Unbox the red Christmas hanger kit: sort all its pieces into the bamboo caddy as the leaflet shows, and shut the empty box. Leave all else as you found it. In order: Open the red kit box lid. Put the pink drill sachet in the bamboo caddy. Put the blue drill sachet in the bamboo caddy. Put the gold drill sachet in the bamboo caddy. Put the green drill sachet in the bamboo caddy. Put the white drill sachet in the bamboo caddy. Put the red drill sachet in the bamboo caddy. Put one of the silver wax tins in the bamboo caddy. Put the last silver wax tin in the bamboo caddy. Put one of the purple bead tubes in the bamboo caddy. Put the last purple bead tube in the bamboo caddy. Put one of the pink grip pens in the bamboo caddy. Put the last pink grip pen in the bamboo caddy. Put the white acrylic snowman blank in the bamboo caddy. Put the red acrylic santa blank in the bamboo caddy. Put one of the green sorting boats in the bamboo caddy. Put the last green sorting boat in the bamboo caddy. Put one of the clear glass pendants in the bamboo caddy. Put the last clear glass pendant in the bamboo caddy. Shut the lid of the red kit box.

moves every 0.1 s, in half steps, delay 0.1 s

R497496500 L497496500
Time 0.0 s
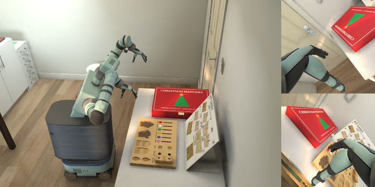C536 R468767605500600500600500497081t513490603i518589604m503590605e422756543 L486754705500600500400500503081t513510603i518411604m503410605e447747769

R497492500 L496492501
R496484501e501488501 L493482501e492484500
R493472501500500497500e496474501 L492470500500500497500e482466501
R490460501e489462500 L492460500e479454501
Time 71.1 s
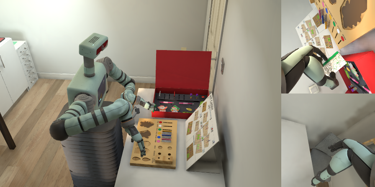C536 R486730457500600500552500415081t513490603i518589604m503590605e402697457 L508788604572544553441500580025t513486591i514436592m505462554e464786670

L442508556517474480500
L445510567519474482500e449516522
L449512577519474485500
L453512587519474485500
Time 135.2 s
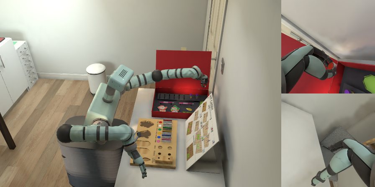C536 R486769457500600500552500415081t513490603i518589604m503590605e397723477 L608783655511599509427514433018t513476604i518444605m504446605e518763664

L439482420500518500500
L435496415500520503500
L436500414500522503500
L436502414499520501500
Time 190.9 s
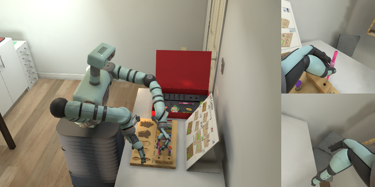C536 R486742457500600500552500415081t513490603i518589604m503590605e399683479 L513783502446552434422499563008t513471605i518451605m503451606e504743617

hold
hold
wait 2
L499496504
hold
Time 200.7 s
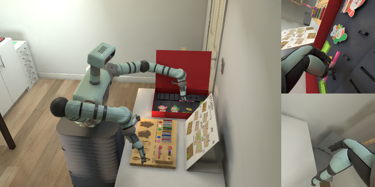C536 R486742458500600500552500415081t513490603i518589604m503590605e399683479 L571804639533594496514500599008t513471604i518450605m503450606e494754685

L475420460500488511500
L461444437500478520500e510458499
L455462427500474525500
L453474423498474527500
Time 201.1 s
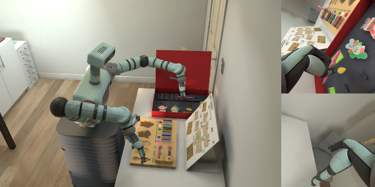C536 R486742457500600500552500415081t513490603i518589604m503590605e399683479 L565789629523597500501500600008t513471604i518450605m503450606e494744687

L455482421497474528500
L456484423495474527500t499494498
L456484423494474525500
L456486423494474525500
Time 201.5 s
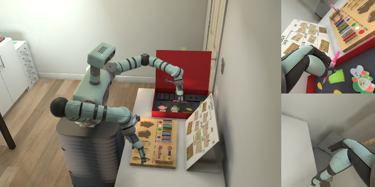C536 R486742457500600500552500415081t513490603i518589604m503590605e399683479 L555786611503600500481500598008t513471604i518450605m503450606e497739684

L457486424492474527500e517484469
L462486423490474527500e519484465
L464486426490474524500
L464488426488474522500
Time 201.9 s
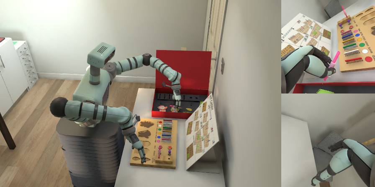C536 R486742457500600500552500415081t513490603i518589604m503590605e399683479 L546784596485599494464500593008t512471604i518450605m503450606e500735678

L469488425485474522500
L469490425485474522500
L472488425485474522500
L474490425484474521500
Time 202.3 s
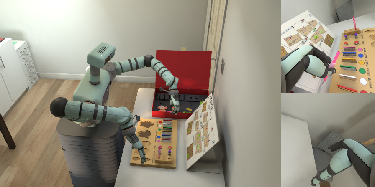C536 R486742457500600500552500415081t513490603i518589604m503590605e399683479 L538781576469593479444500583008t512471604i518450605m503450606e504734670

L476490423483474520500
L477492425481474518500e512494458
L479492426480474517500e511492456
L481492426480474517500e509494455
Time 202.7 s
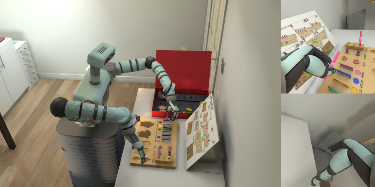C536 R486742457500600500552500415081t513490603i518589604m503590605e399683479 L533780558461583461428500570008t512471604i518450605m503450606e507733661

L484494423479472515500e509492446
L487494423479472515500e508496442
L487494423477474514500
L487496423476474512500
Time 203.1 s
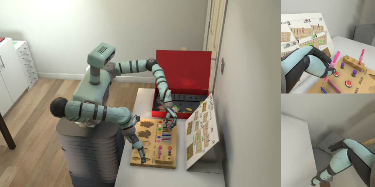C536 R486742457500600500552500415081t513490603i518589604m503590605e399683479 L530779542461572443417500556008t512471604i518450605m503450606e508731650

L490496423474474511500
L493496424474472511500
L496498424474470508500
L497500422473470507500
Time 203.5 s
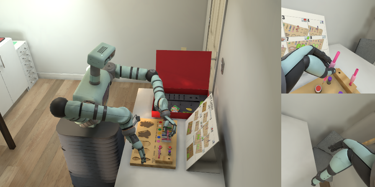C536 R486742457500600500552500415081t513490603i518589604m503590605e399683479 L528778521469555422407500537008t512471604i518450605m503450606e508746638

L500504422473472507500
L500510425474472505500e446582416
L499524448482478504500e450564434
L499534473490486501500
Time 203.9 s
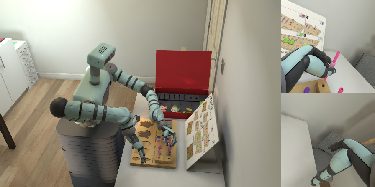C536 R486742457500600500552500415081t513490603i518589604m503590605e399683479 L527779503483538409402500518008t512471604i518450605m503450606e499767622

L500522492
hold
hold
L500498503
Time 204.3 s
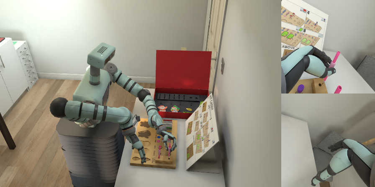C536 R486742457500600500552500415081t513490603i518589604m503590605e399683479 L528784501487535407401500514008t512471604i518450605m503450606e494773616

hold
hold
L497498506503500497500
L498500507507500493500
